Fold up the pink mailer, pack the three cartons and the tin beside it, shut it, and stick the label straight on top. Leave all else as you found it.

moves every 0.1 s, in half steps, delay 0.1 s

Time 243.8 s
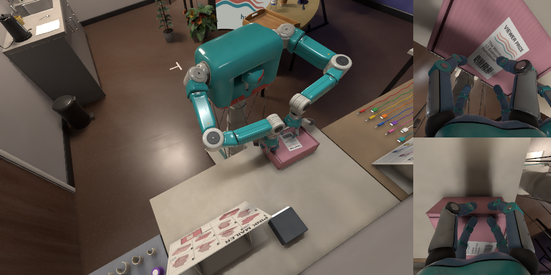C555 R555733390500600501533499594030t500479623i522500623m500521623r478500623e485679372 L586726410500600500530500405072t500543624i544500624m500457624r455500624e641665457

Rr501500499 Lt500522499i536500489m500476498r466500489
Lt500513497i521500490r480500490
Lt500508497i511500493r489500493
Lt500504498i508500494r493500495
Lt500501499i506500495r494500496
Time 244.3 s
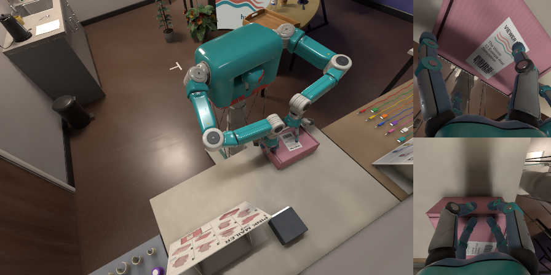C555 R555733390500600501533499594030t500479623i522500623m500522623r478500623e485679372 L586726410500600500530500405126t500571624i590500613m500428624r410500613e641665457

L508500505t500490500m500508499
Rr501500500 L521506514t500487500m500512499
L523508514t500488500
L512502507t500491500m500510500r499500499
Lt500494500m500512500
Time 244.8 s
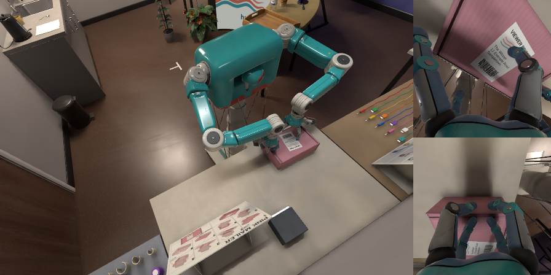C555 R555733390500600501533499594030t500479623i522500623m500522623r478500623e485679372 L589727412500600500530500405109t500561623i596500608m500439623r405500610e644665459

L500498500t500495500m500512500
Rm500519505 Lt500495500m500512500
Lt500494500m500512497
Rr502500500 Lt500493500m500512494
Lt500492500m500512491
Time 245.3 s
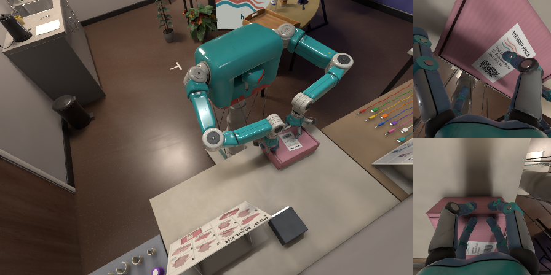C555 R555733390500600501533499594030t500479623i522500623m500522623r478500623e485679372 L590727413500600500530500405084t500552623i596500608m500455623r405500610e644665460

Lt500492499m500513491
Lt500492497m500512493
Lt500491494m500510497
Lt500489491m500502499
Rm500520505r502500499 Lt500488491m500503500
